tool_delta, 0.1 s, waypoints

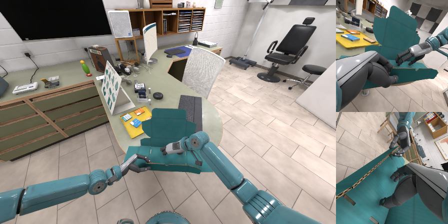R 24 609 294, -2 97 25, -100 -2 1, 69, tips 15 5 124, 21 89 126, 4 89 125. L -96 590 216, 89 45 -9, -9 -1 -100, 3, tips 15 -39 123, 21 -57 123, 4 -55 123. Base. Camera 1377, 0 70 72, 100 0 0

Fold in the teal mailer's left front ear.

R506500513499501500485t506508501i501503500m500500500 L475498451500500500512t500509501i500492500m500491500 B500500500
